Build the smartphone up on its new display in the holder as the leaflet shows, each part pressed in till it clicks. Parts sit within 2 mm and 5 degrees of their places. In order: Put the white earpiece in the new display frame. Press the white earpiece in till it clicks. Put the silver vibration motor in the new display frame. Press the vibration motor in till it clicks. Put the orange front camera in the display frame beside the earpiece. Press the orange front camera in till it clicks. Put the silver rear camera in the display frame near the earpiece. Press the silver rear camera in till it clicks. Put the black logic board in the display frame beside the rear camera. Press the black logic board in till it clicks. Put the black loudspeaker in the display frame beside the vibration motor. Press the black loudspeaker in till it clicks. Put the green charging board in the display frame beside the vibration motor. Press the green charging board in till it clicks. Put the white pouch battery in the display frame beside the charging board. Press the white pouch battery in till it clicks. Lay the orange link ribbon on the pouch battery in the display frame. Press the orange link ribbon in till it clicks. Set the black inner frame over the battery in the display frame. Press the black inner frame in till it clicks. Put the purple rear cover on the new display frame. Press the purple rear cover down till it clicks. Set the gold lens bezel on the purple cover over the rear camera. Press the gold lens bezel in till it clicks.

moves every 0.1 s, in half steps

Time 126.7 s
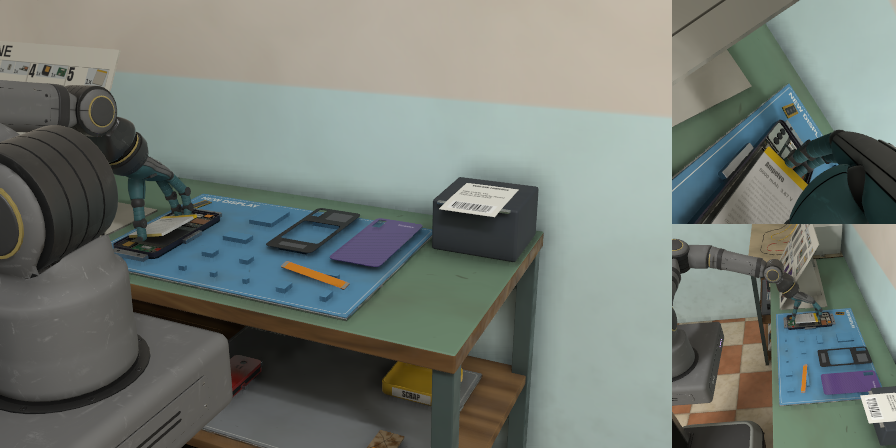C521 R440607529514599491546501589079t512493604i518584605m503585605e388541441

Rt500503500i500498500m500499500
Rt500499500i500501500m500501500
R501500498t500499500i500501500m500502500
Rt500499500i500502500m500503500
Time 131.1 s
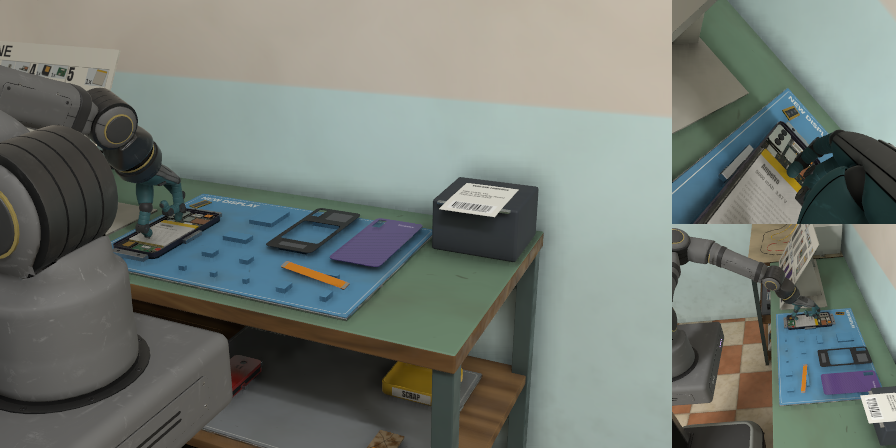C521 R440608529500600500545500590039t513504596i512575598m505537562e392533443

R503518499
R503518499
R501520498
hold
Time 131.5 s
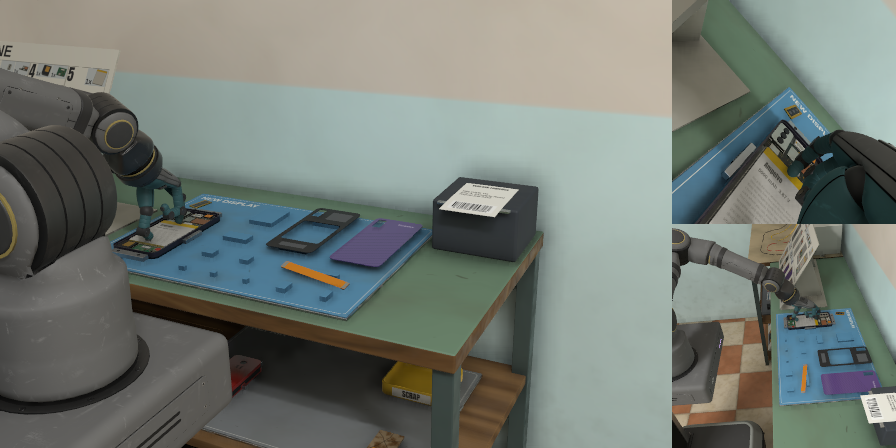C521 R440610529500600501544500590039t513504596i512575597m505537562e392533444

hold
Rt500499501
hold
Rt500499502
Ri501499501
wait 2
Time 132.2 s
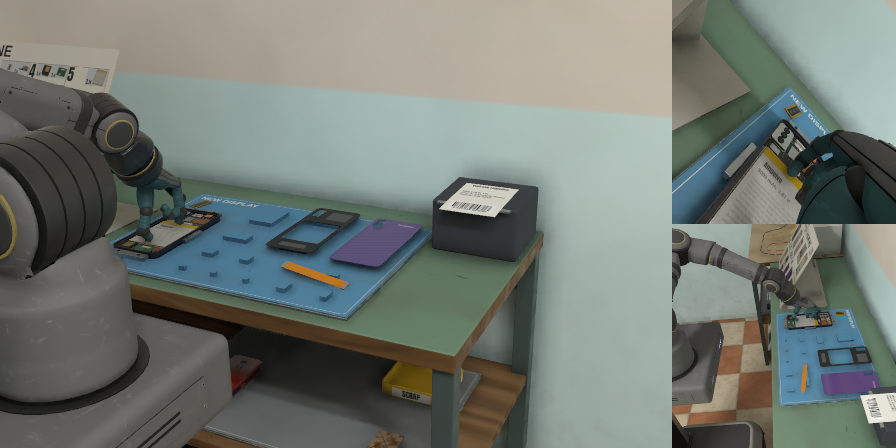C521 R440610529500600500545500590039t513504596i513575597m505537562e392533444

R501500498t500499502
R504484497
R516472490i500499501
R536464479
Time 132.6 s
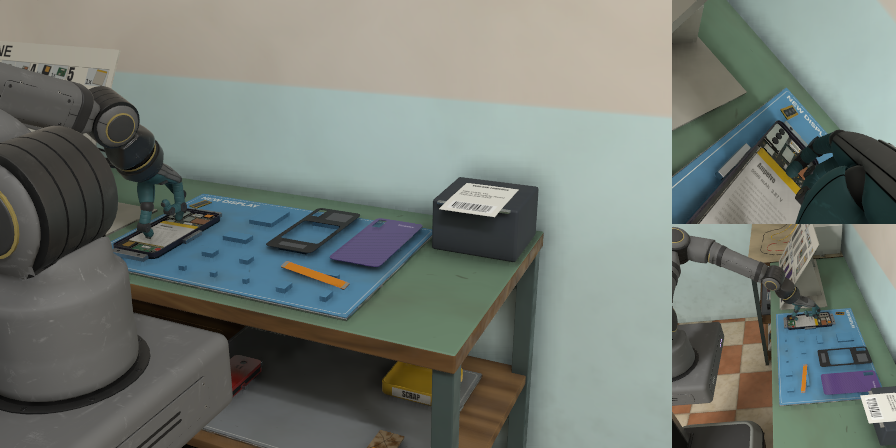C521 R442607528500600500544500590040t513503598i513574598m505537562e392532443

R568466459503502499500t500501499i499500500e512468497
R597474444503504499500t500503496i500498496e522466506
R619482430t500508493i500493494e528468515
R631490423500506500500t501511494i501489495e536476528
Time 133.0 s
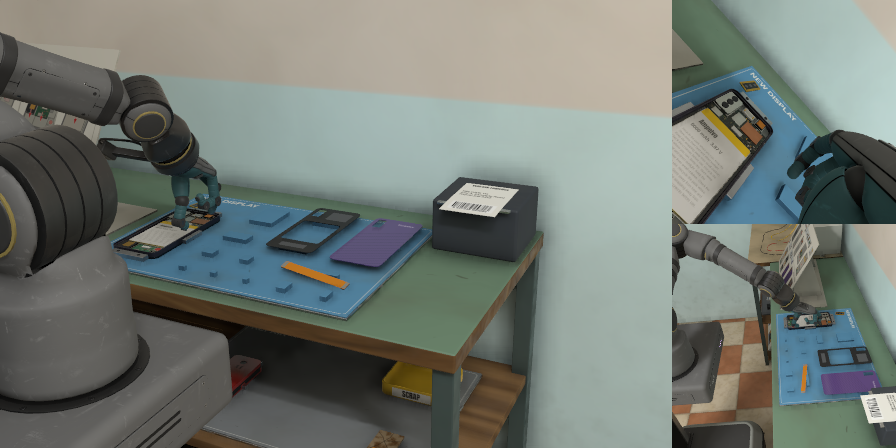C521 R455603520500600501546499589034t513507594i513571594m505537562e395526443

R635496420500506500500t501510496i501489497e539486538
R635500420501506498500t501510498i501491499e546496548
R635502420501504498500t501509499e555502557
R633506419501504498500i501495500e567508565
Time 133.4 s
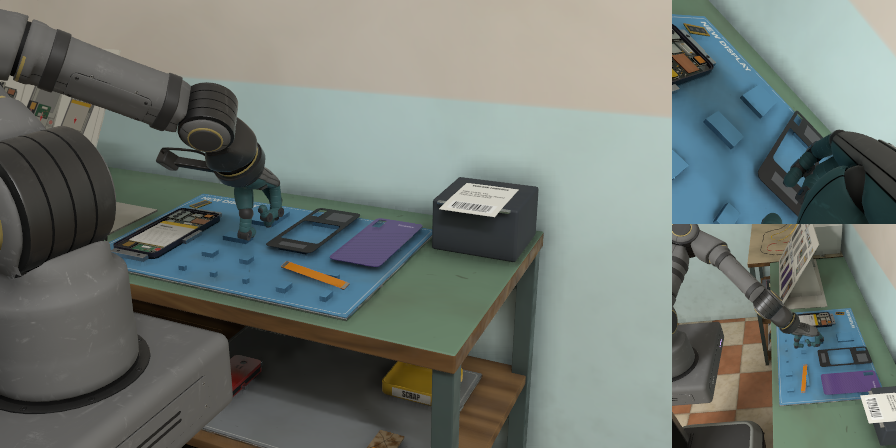C521 R481603504500600502549498587015t514520590i514559592m505537562e403524451

R632508421501504498500t499497500i500498499e579512568
R626510424503506499500t499495500i500498500e588516566
R610512435t500501500e586518558
R590514445501504498500t501503500e576518545
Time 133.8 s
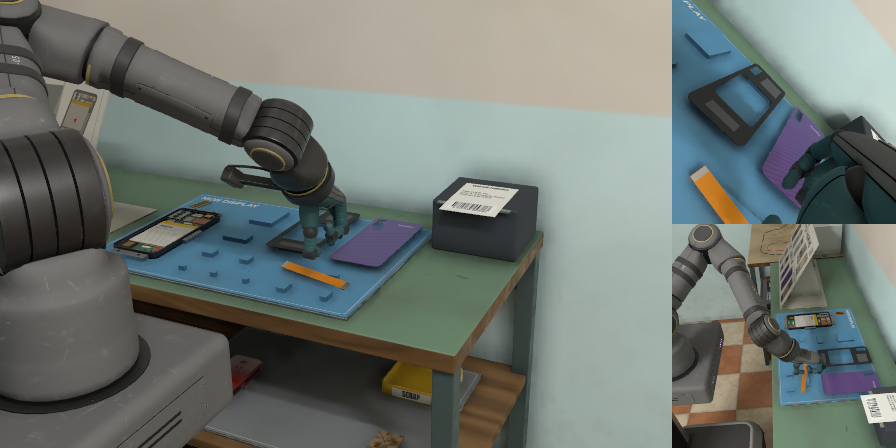C521 R502604491501600503551497586015t514519590i514556592m505537562e418527462

R563514461t501504500e559514530
R541514475500502500500t500501499i500497499e542512520
R521508488t500504499i501494498m500500498
R511504494500502500500t500499500i500499500m500499500
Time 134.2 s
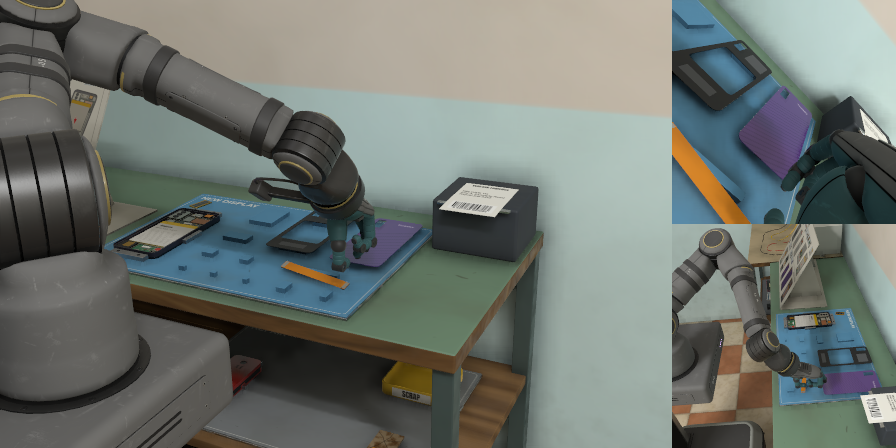C521 R509606487501600503552497585009t514523590i515553590m505537561e426529467

R503500499t500504499i500497499m500500499
Rt500500501i499503501m500500501
hold
R499498502
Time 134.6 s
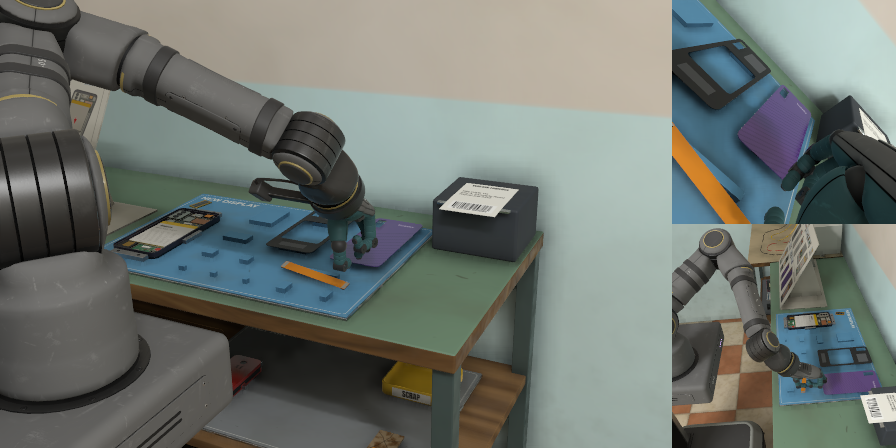C521 R509606487501600503552497585010t514524590i514555591m505536562e426529467

R489486506504504500500
R472474513510508498500
R439472527515512496500e425480458
R411482538520516494500e397488443
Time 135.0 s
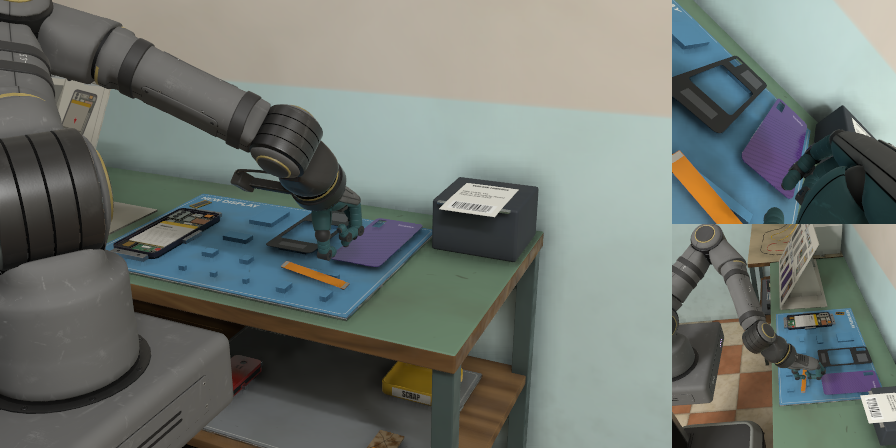C521 R505603489503600508556492583010t514523591i514556591m505536562e420526463

R403496543523518493500e391502436
R413508539523518493500e400516440
R439516527518516495500
R460518514515512496500
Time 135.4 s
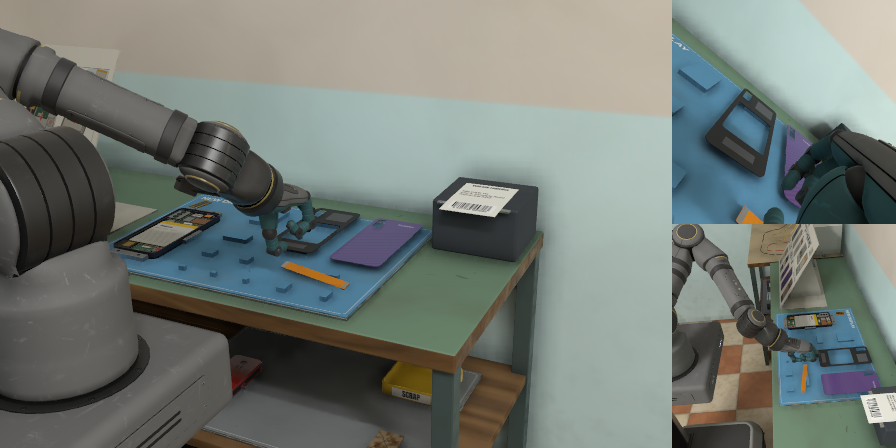C521 R488604497509597521564478574010t514523591i514556591m505536562e403528453

R482512505
R493506501
hold
hold
hold
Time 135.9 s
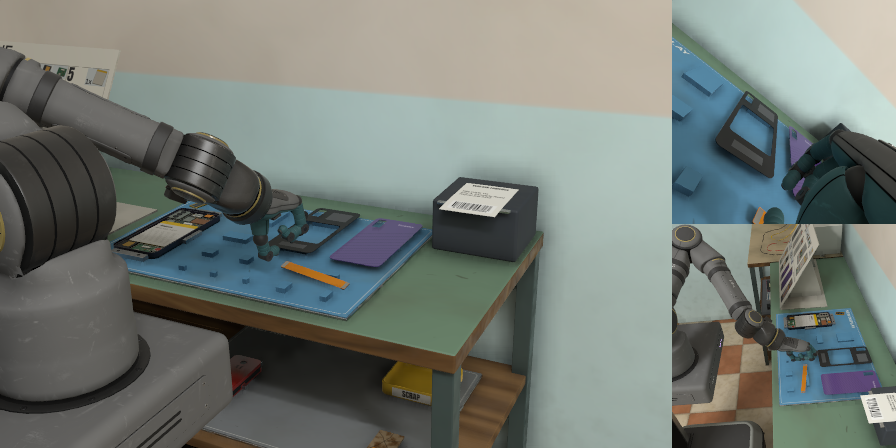C521 R487605497510597524565476572010t514523591i514556591m505536562e400530451

R504508502498500499500
R504518502496502498500
R504524502497502496500
R504524502497502496500
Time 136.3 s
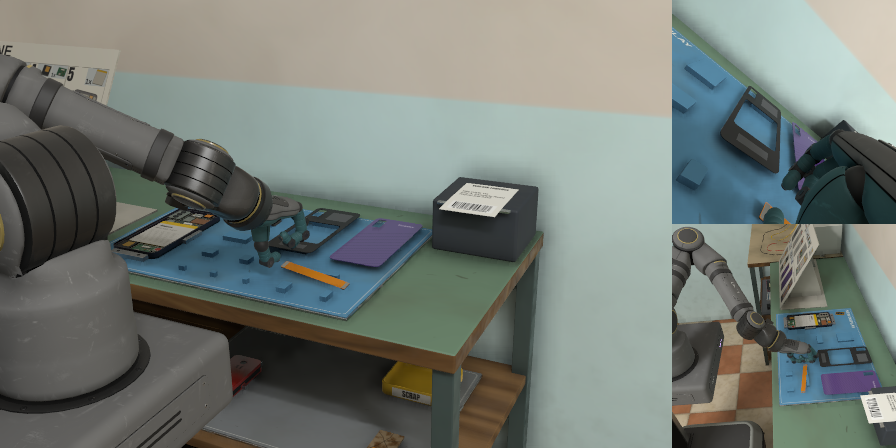C521 R487608497511597522565476572010t514523591i514556591m505536562e399532452

R504522500
R502518501
R502514501
R502508501
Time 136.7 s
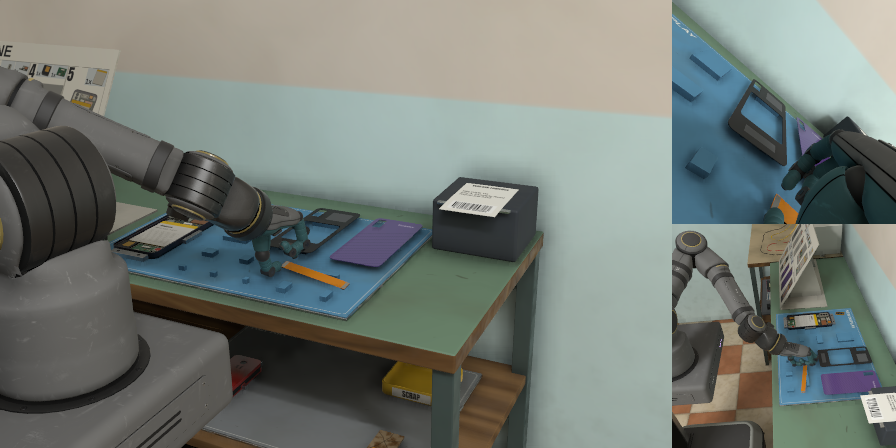C521 R487611497512597521565476572010t514523591i514556591m505536562e399535453

hold
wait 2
Rt501505500i501495500
hold
Rt500504500
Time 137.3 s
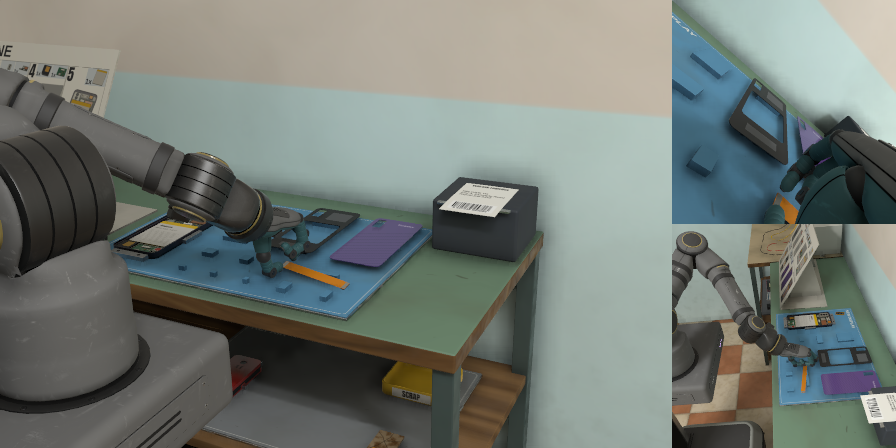C521 R487611497512597521565476572005t515526591i515552592m505536562e399535454

Rt500502500i500495500
Ri500495500
Rt500501500i500495500
Rt500499499i500499499
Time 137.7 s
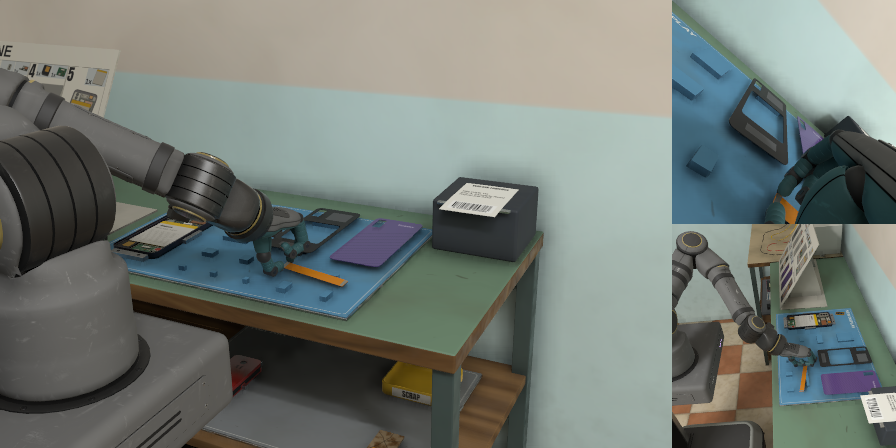C521 R487611497512597521565476572003t514527591i515548592m505536562e399535454

Rt501502498i501498498m500500499
Rt501504497i501496497m500500497
hold
Rt500506498i501494498m500500497
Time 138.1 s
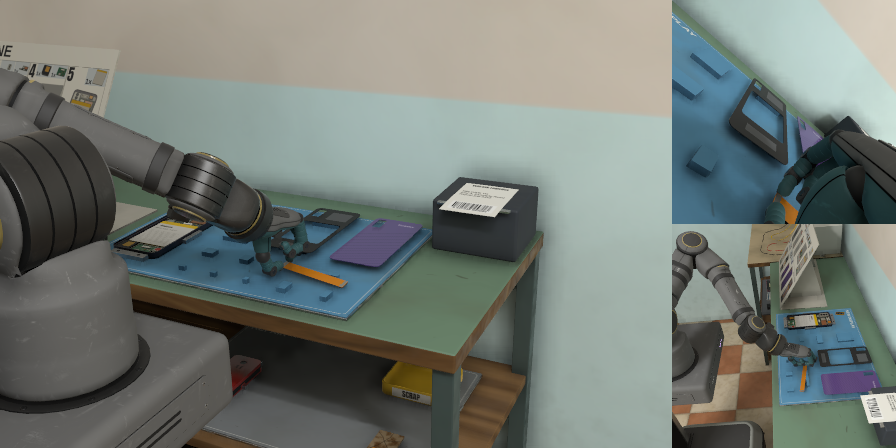C521 R487611497512597521565476572003t515527590i516548591m505537560e399535454

Rm500500497
hold
Rt501506497m500500497
hold
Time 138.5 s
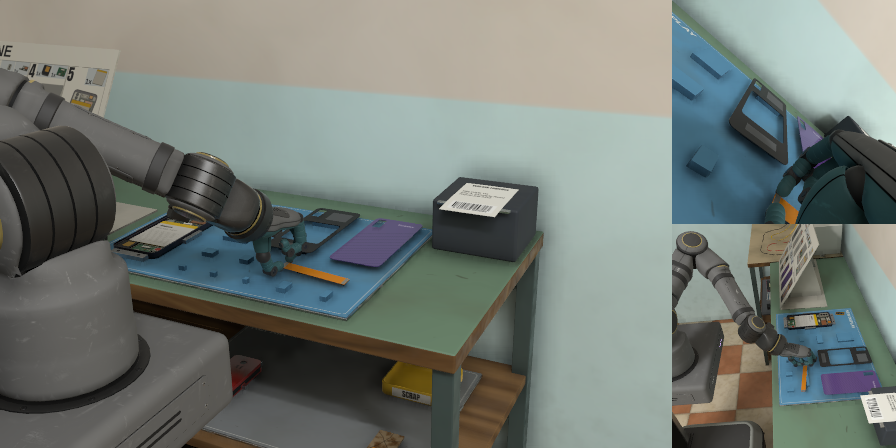C521 R487611497512597521565476572003t515527591i516548592m505537557e399535454

hold
R503494499m500500498
R502488501497500501500
R502480501494500504500e510466493
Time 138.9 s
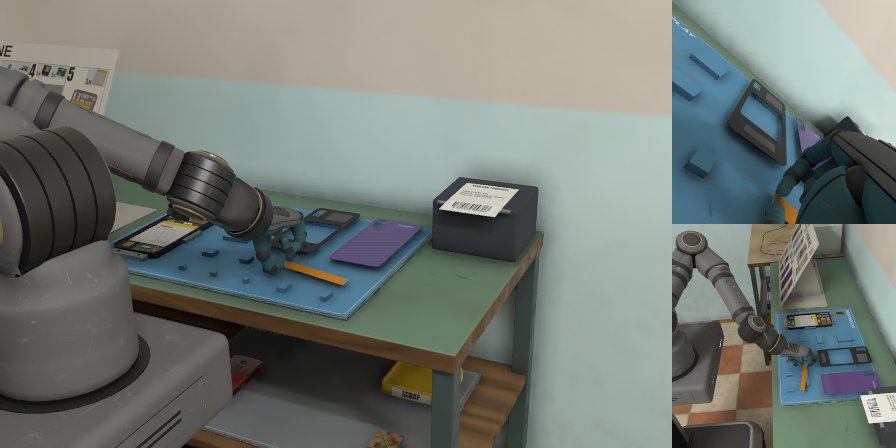C521 R487611497512597521565476572003t515527591i516548592m505537554e399534453

R501476503485502508500m500501499e524442491
R504474502479502512500e540420490
R504474502476502513500e555408486
R504480502479500512500
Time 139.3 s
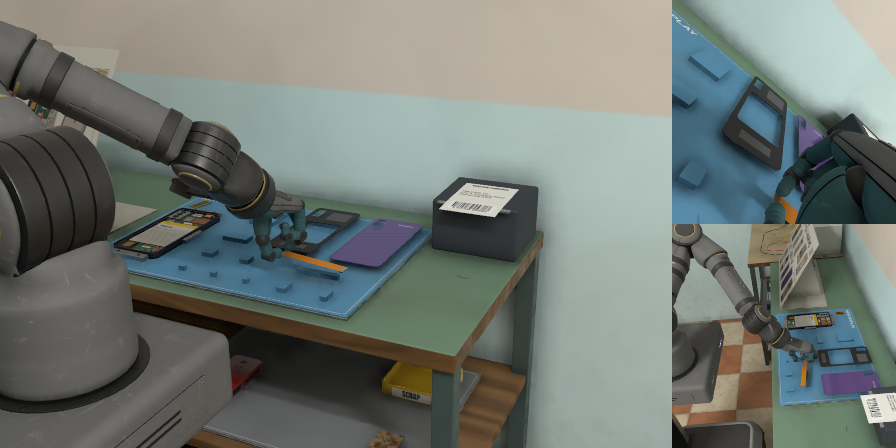C521 R487607497507599513567486573003t515527591i516548592m505538553e405523452

R504484502482500509500
R504490502489500506500
hold
hold
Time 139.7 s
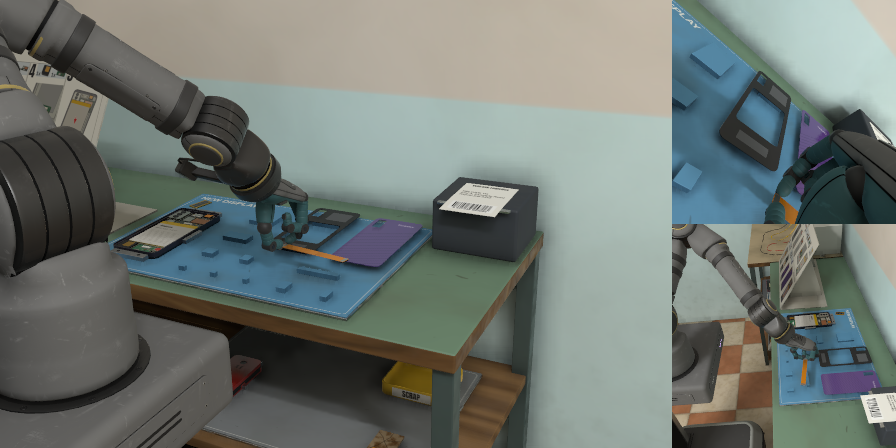C521 R487605497502600503568496574003t515527591i516548592m505538553e412514450

hold
R502500501
hold
R499496502500496500500
R494490504500490500500
R481482507500480500500
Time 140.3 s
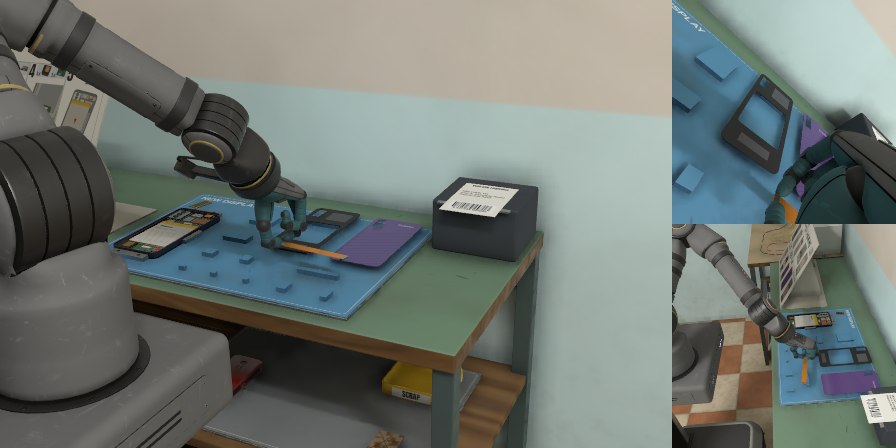C521 R486604498502600503565496576003t515527591i516548592m505538553e412513449

R467480513500470500500
R451482519499458502500
R441488523501450503500e492494485
R433492526501442503500e493498490
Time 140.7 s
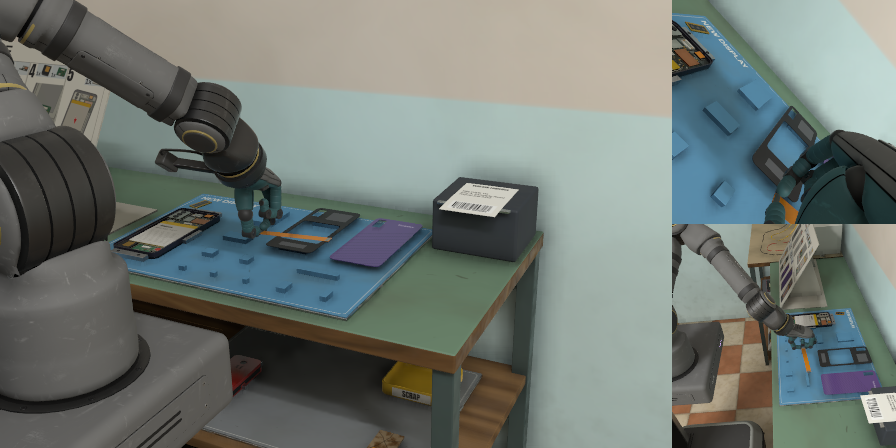C521 R478601501501600503544497590003t515527591i516548592m505538553e411511446

R432496528501436503500e498500499
R431496529501430503500e508498506
R431500529500428504500e513500510
R429500529500428504500e516502514
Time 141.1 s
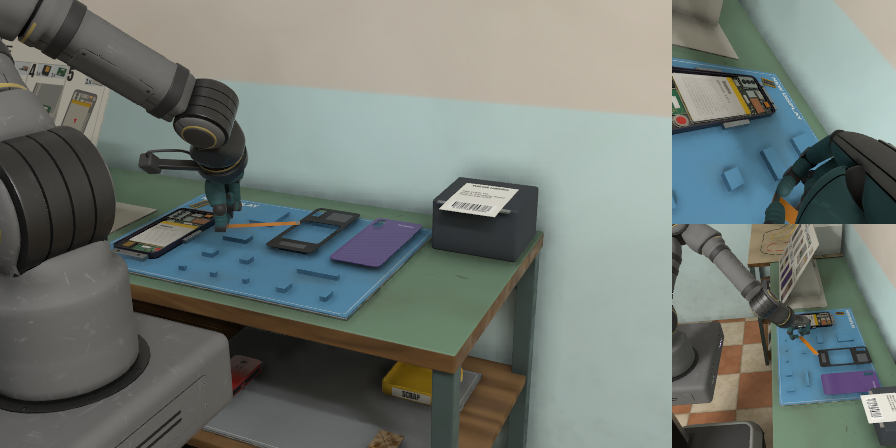C521 R465600506499600503504497600003t515527591i516548592m505538553e411511446

R430502527500430504500e516506518
R430504527500430504500e514510522
R432506528498430504500t501505498i501494496m500500499e512514526
R431508529498430504500e511518527
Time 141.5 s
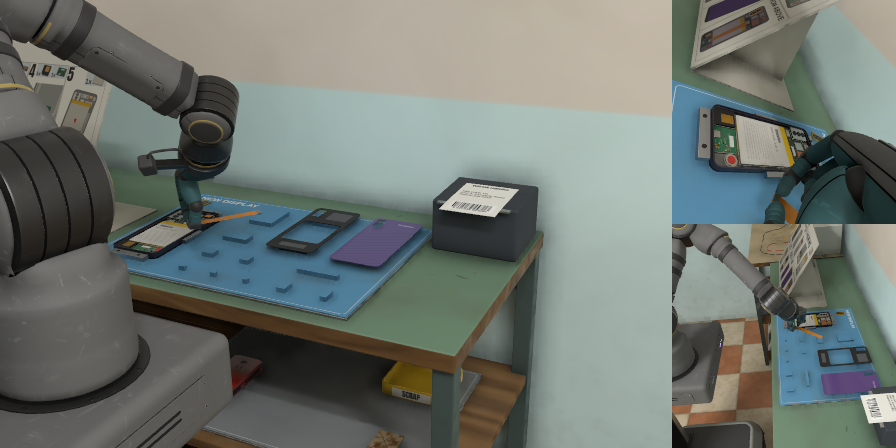C521 R454601511496600502467497594003t515527591i516548592m505538553e413513450

R432508528498430504500e511522529
R436510528498434504500e509526528
R442510524498440504500e508526526
R451510519499448502500e506526525
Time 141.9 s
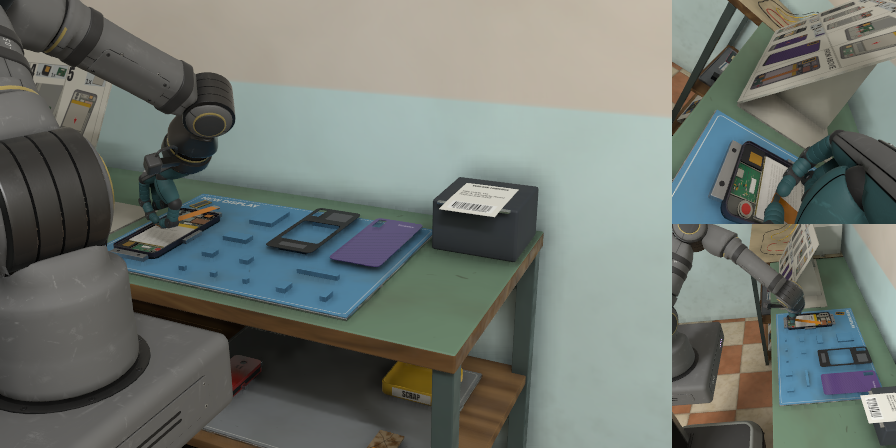C521 R441603516495600498430498571003t516527591i516547592m505538552e415517454

R460510514501456503500
R473510511501466503500
R483510508499474502500
R491506505499484502500
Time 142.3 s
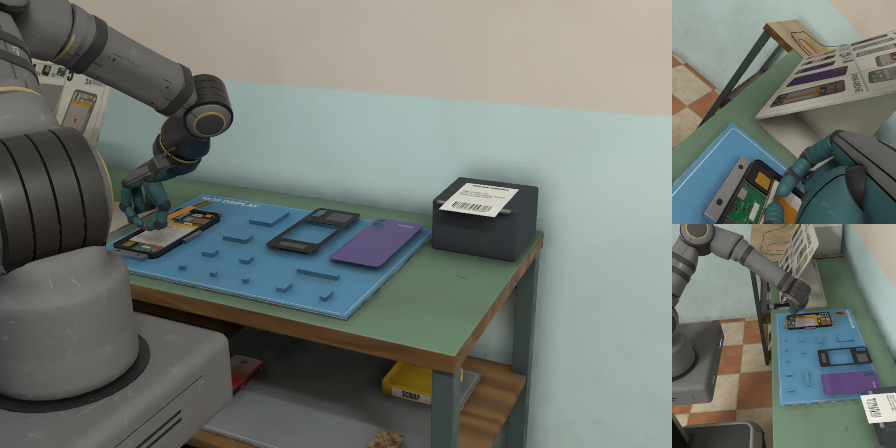C521 R436605518494600497417497555003t516527591i516547592m505538552e416520458

R497504501
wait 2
R503498499500500500500
hold
R502504501500498500500
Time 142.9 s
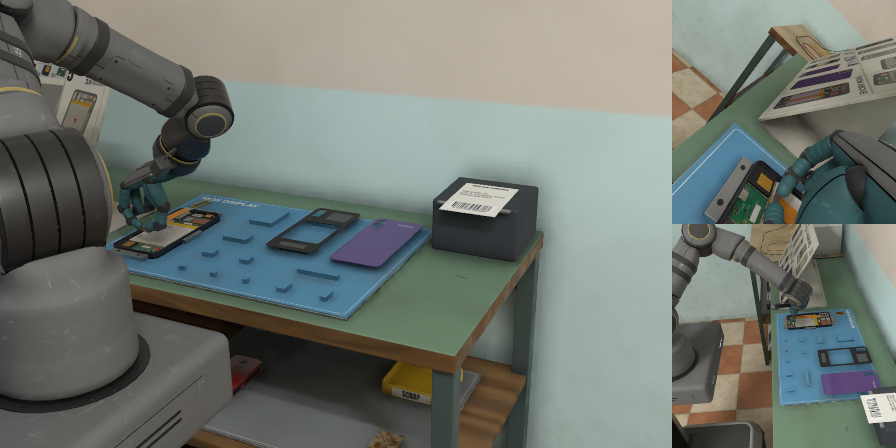C521 R436605518494600497415497553003t516527591i516547592m505538552e416521459

R502516501503496499500
R502524501503494499500
R501526498503494499500
R501522498
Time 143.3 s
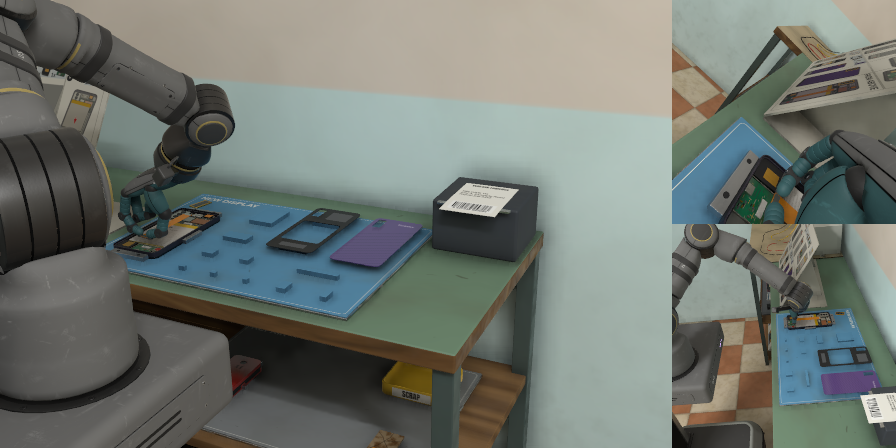C521 R436609518495600497414497551003t516527591i516547592m505538552e417523460

R503516499
R502510501
R502504501
hold
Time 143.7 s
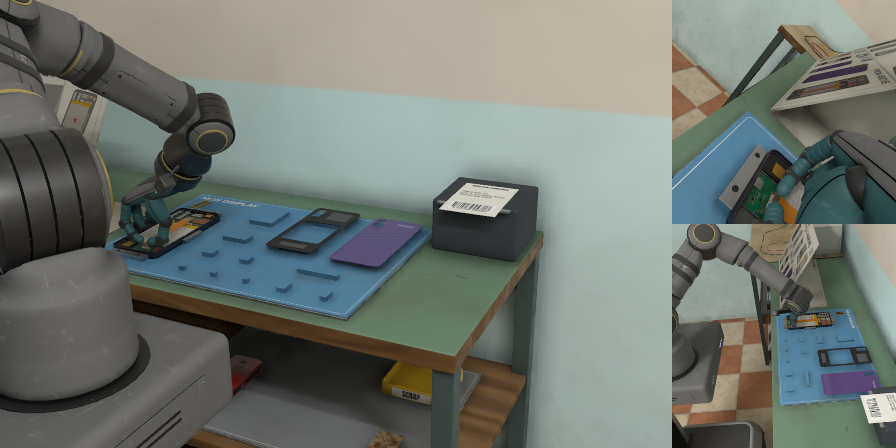C521 R436611518495600498414497550003t516527591i516547592m505538552e417524461

hold
R500498496
R500498491
hold
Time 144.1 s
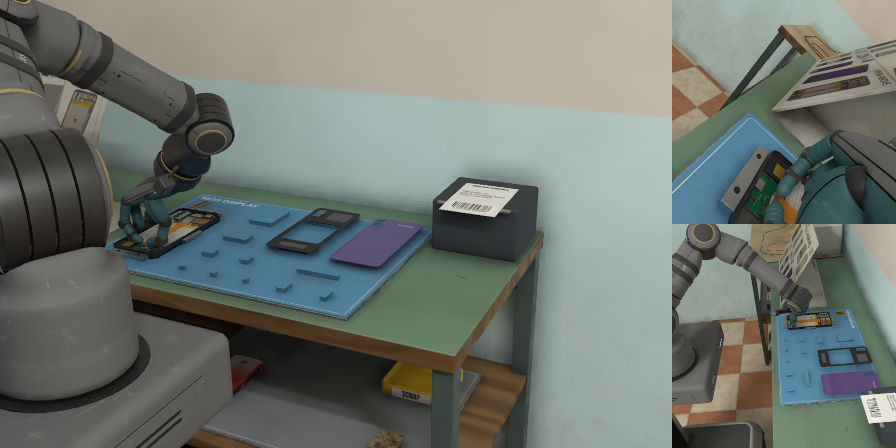C521 R436611517495600498414497550003t515527591i516547592m505538552e417524460

Rt500505498i500496498
Rt500502499i500499499
Rt501499500i500501500
Rt501498500
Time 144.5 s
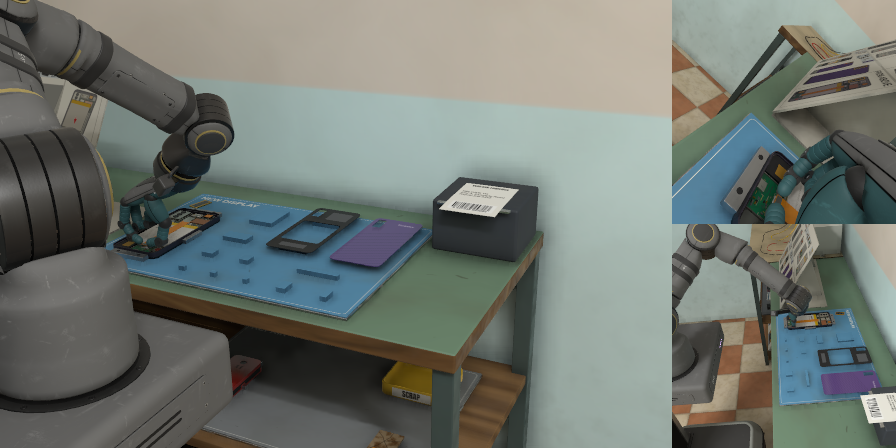C521 R436611517495600498414497550004t515526591i516548592m505538552e417523460

R501500498t501497500i500502500
Rt500498500i500504500m500499503
Rt499500500i499504500m500499505
Rt499501500
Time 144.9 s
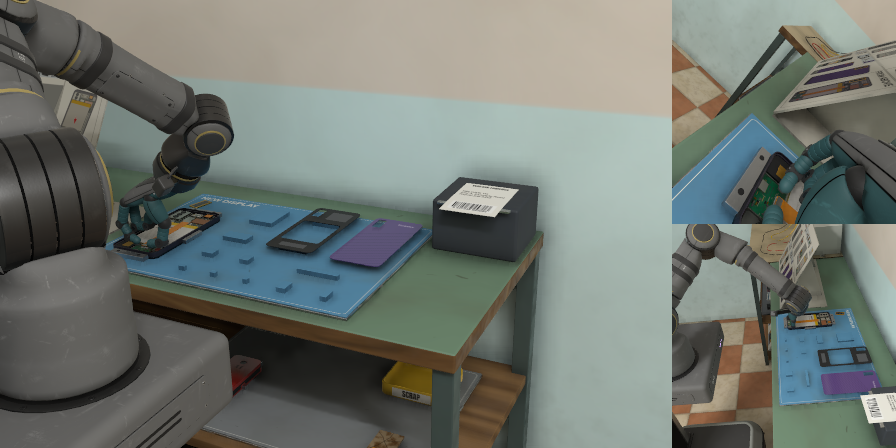C521 R436611517495600498414497550007t515525591i515552592m505536556e416523460

Rt499502500m500500505
Rm500500505
hold
Rm500500503
hold
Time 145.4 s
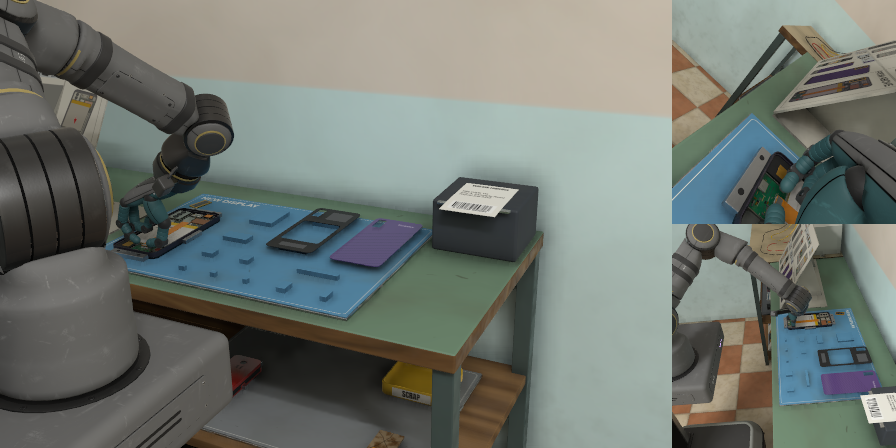C521 R436611517495600498414497550006t514526591i515553592m505536562e416523460

hold
R502494501
R506488507
R525486545503494495500
R543490578505488489500t500502500i500497500e533542538
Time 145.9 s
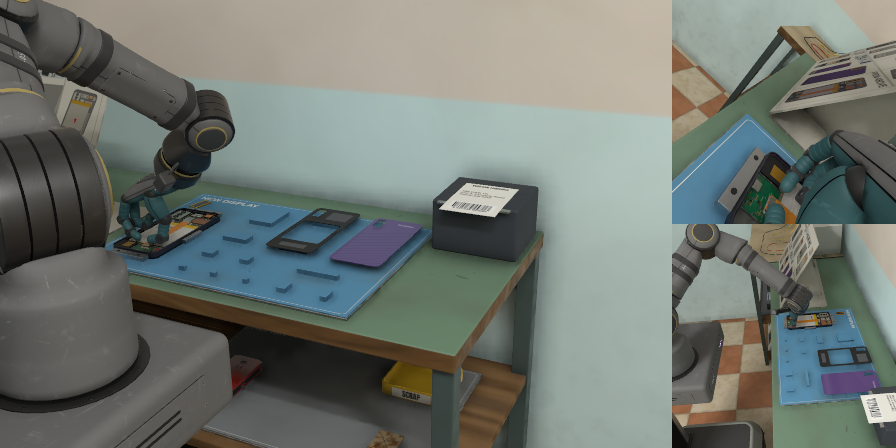C521 R437610519495600498413497550006t514526591i515553592m505536562e417524461

R540496574504488491500t500504500i500495500
R522498541i501495500
Rt500504500i501495500
Ri501495500
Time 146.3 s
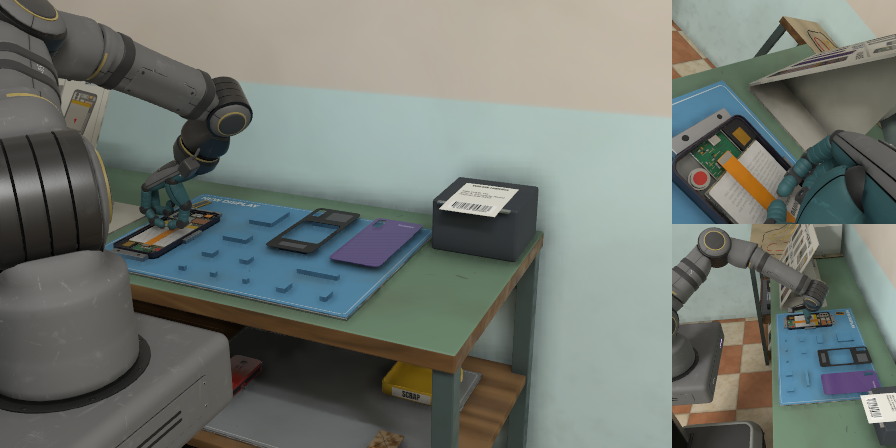C521 R442609528500600499411500545000t515530591i516548592m505536562e422529465

Rt500503499i500495499
R503500499t500504499i500496499
R503504499t500504500
R503510499t500504500
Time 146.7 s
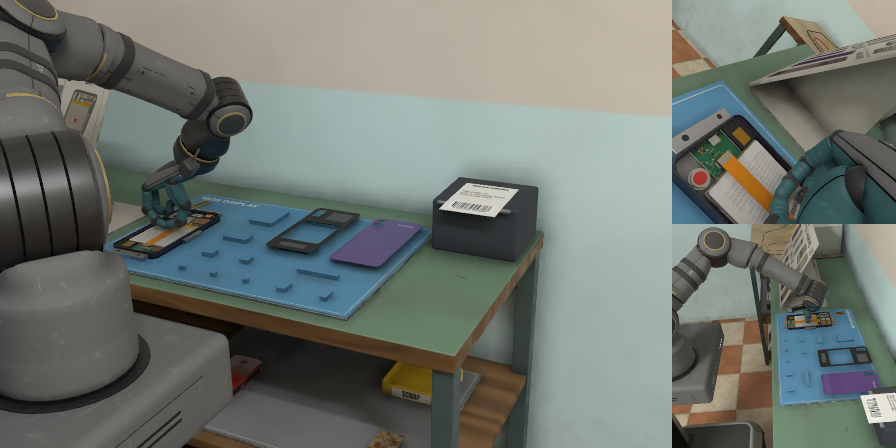C521 R442609528500600500411500545000t514533591i516543592m505536562e422529465

R502514501t500500499
R502518501t501502498i501496498m500500498
R501516498
R503516499t501504498i501496498m500500497
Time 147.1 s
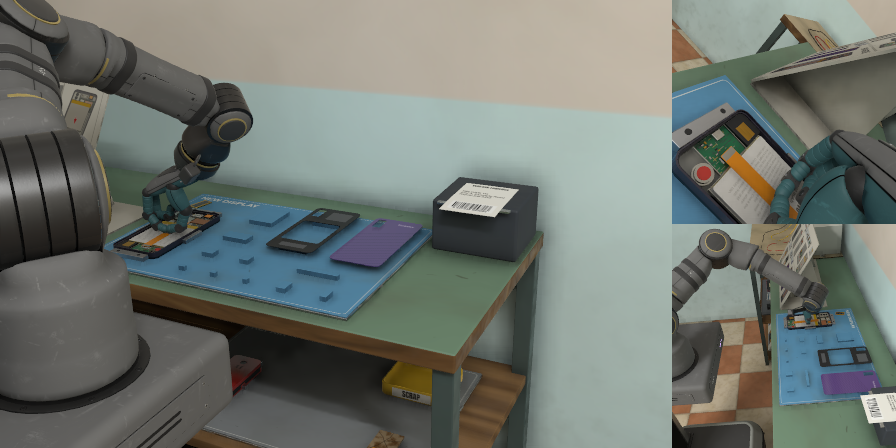C521 R442611529499600500411500545000t515534590i516542591m506536561e422530466

Rt501507497i501493497m500500497
Rt501509496i501491496
Rm500500497
hold
Rm500500497
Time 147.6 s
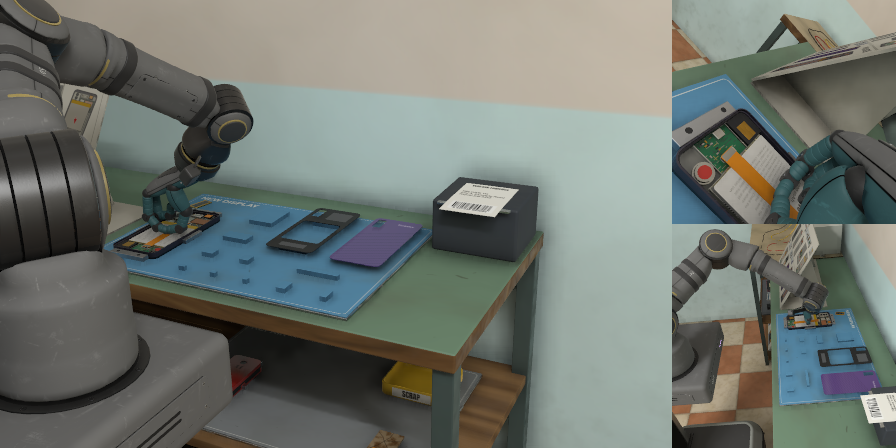C521 R442612529499600500411499545000t514534590i517542590m506536557e422530466

hold
Rm500500498
Rm500501498
hold
R502510496
R502498496
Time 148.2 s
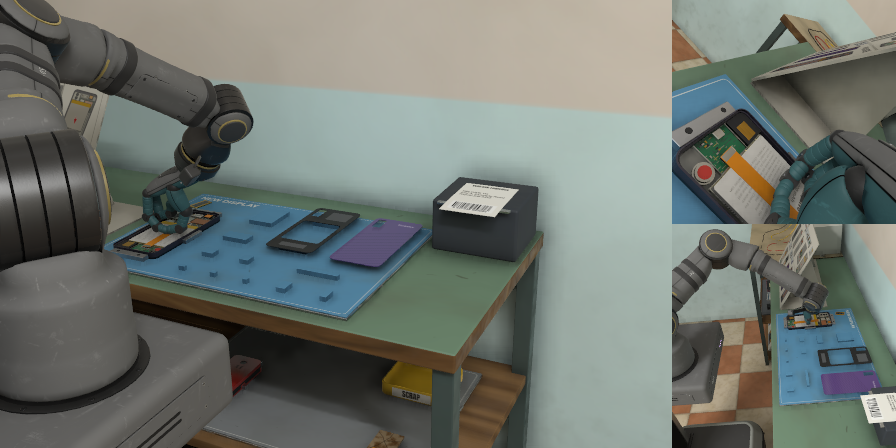C521 R442611529499600500411499545000t514534590i517541590m506537553e422530466

R505482498i501492496
R518468500t501501505i499501506m500500502
R538458500t500479515i496526516m500500505
R576460498t499462513i497544512m500501506
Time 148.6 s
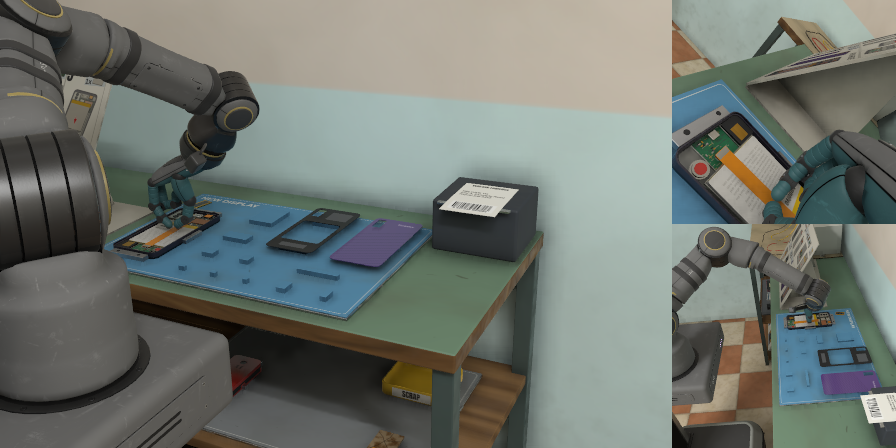C521 R445606528499600500411500545009t514525601i514555604m506537556e423528466

R613466500t499463508m500500505
R641474500t499474500i500523498m500500504e584522528
R653484499502500501500t499488498m500499503e599532529
R655492500e608542524
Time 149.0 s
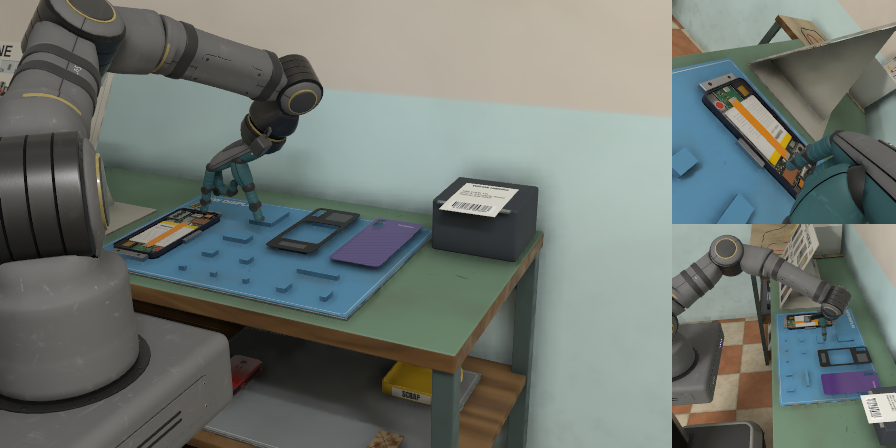C521 R469602528499600500411499545057t513492604i513587604m506537561e436531470

R651498498
R631504498501502503500
R607508497
R576510498
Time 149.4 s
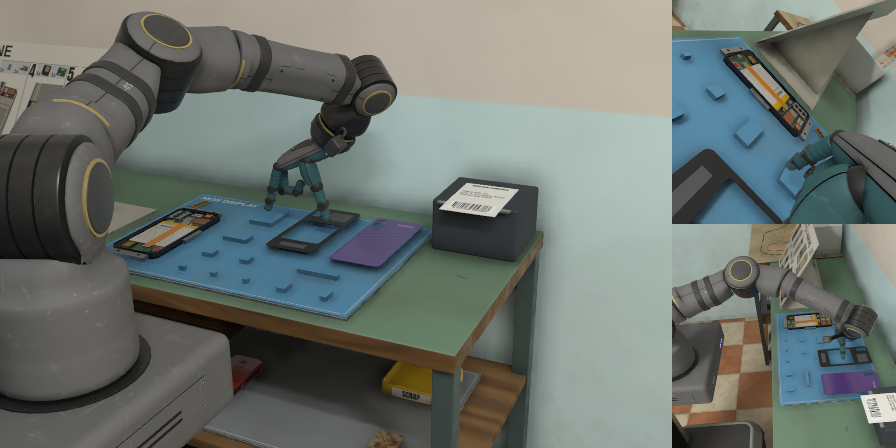C521 R491603528498600500411498545059t513491604i513587604m506537562e456538471

R549512499
hold
R509504500
hold
hold
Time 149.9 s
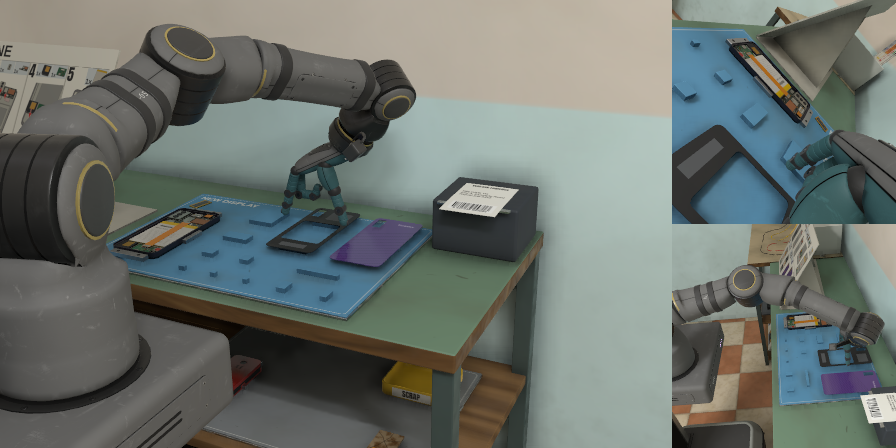C521 R495604528498600501411498546059t513491604i513587604m506537562e462542470

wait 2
Rt500499500i500501500
hold
Rt500499500
Rt500499500
hold
Ri500502499
hold
R501502498t500501501i499501500
R503510499
R503520499
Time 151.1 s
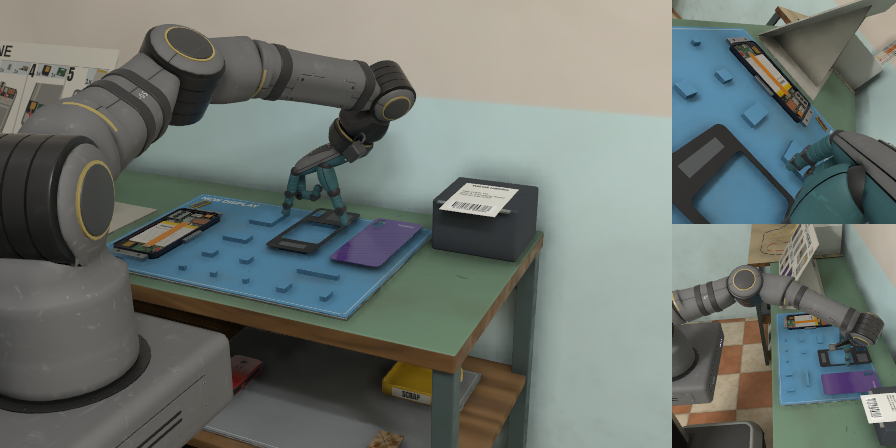C521 R495605528498600501411498546060t513490603i513587604m506537562e462542471

R502524501
R500524500
R500518500
R501512498
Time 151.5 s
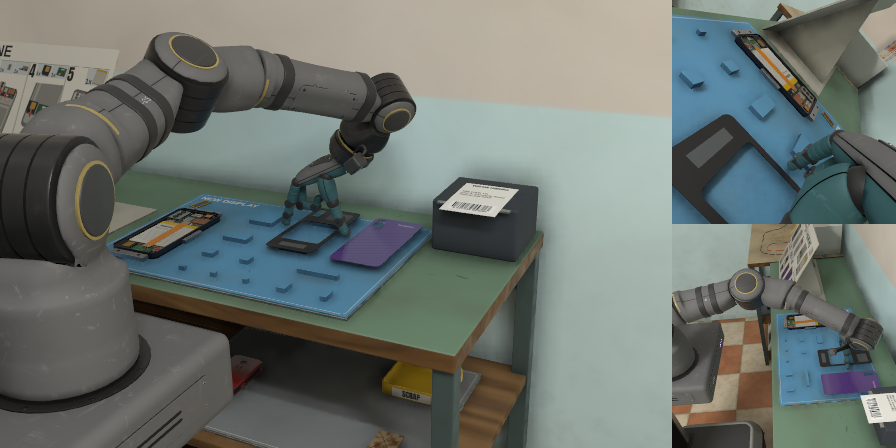C521 R495609528498600501411498546059t513491603i512588604m506537562e463544471

hold
hold
R500500500
Rt500505501i500492501
hold
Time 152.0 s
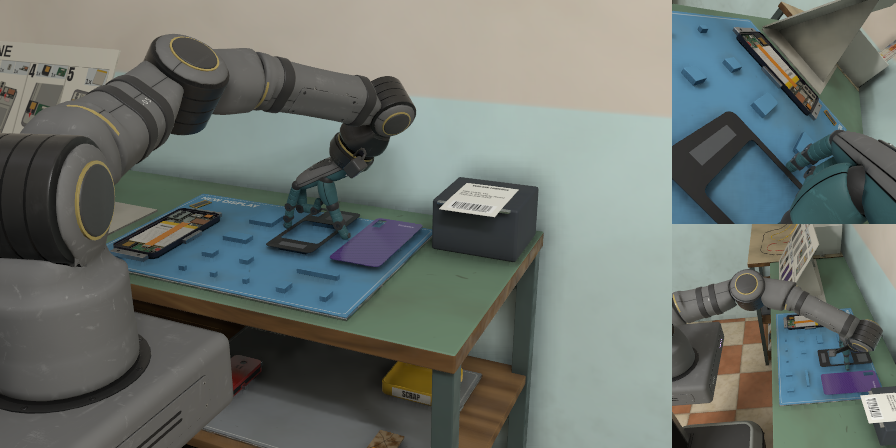C521 R496610528498600501411498546056t513492603i512583605m506537562e463544471

Rt500505501i500493501
Ri500494500
Rt500500501i500498501
Rt500504502i500494501m500500499
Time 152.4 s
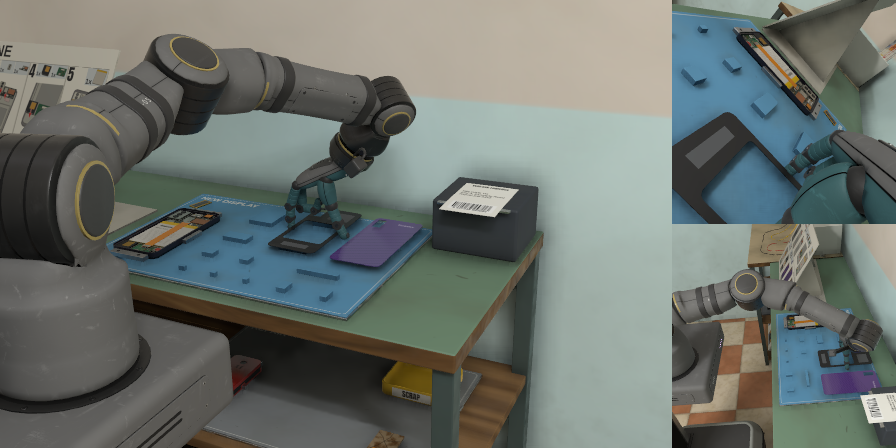C521 R496610528498600501411498546053t512493604i512579606m506537562e463544471

Rt500507502i500493501m500500497
Ri501493501
Rt501508502m500500497
Ri501493500m500500497
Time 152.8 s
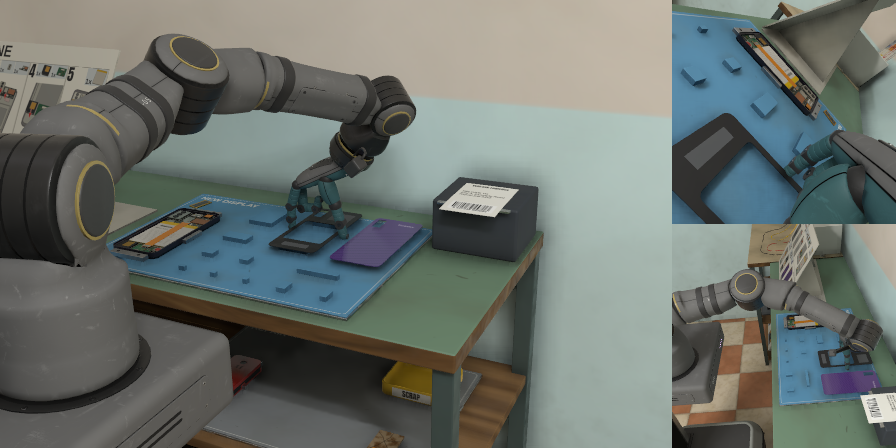C521 R496610528498600501411498546051t513494604i512578606m506537558e463544471

Rt500508502
Rm500500497
hold
hold
R500492500t501507502m500501498
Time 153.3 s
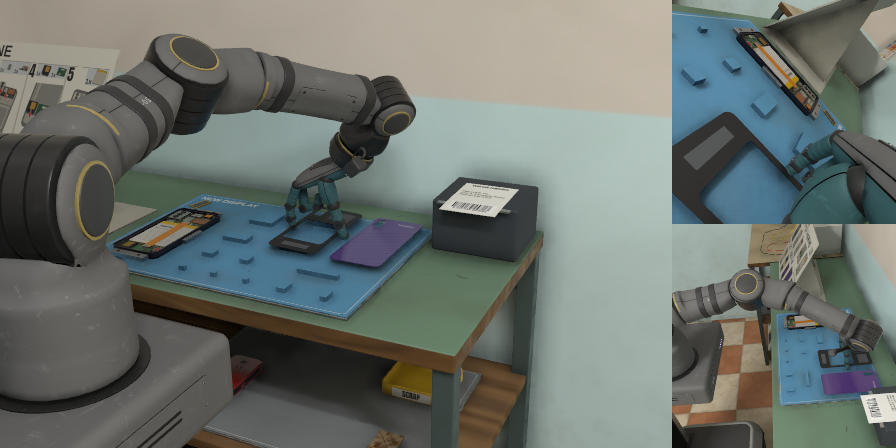C521 R496610528498600501411498546051t512494604i513577605m506537555e463544471

R498482499
R482470500
R462464500501500498500t500508501i500493500
R423464504504498497500t500505500i500495500
